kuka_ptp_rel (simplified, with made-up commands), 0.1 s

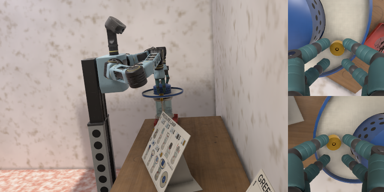R joints 78 61 -65 135 -81 94 161, 340 -151 1106, 2 18 -98, -5 98 18, 19, tips 18 -18 131, 19 17 131, -19 17 131, -19 -18 131. L joints 97 39 -85 122 -78 84 -162, 357 47 1106, -2 -18 -98, -41 90 -16, 18, tips 19 17 131, 19 -16 131, -19 -18 131, -19 17 131. Torso joints 774. Base. Camera 342 -1700 1414, -7 97 -21, 99 5 -9

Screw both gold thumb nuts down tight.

R: PTP_REL {A1 0.63, A2 1.52, A3 1.24, A4 -0.03, A5 1.81, A6 0.85, A7 -1.08}
R: GRIP(53.0)
R: SET_thumb({thumb_x 0.0, thumb_y -11.7, thumb_z -0.1})
R: SET_index({index_x 0.0, index_y 11.5, index_z 0.2})
R: SET_middle({middle_x 0.0, middle_y 11.9, middle_z 0.2})
R: SET_ring({ring_x 0.0, ring_y -11.6, ring_z 0.2})
L: PTP_REL {A1 1.15, A2 1.61, A3 0.52, A4 0.89, A5 1.59, A6 0.64, A7 -0.47}
L: GRIP(51.2)
L: SET_thumb({thumb_x -0.1, thumb_y 11.5, thumb_z -0.1})
L: SET_index({index_x 0.0, index_y -12.2, index_z 0.1})
L: SET_middle({middle_x 0.0, middle_y -11.9, middle_z 0.2})
L: SET_ring({ring_x 0.0, ring_y 11.1, ring_z 0.0})
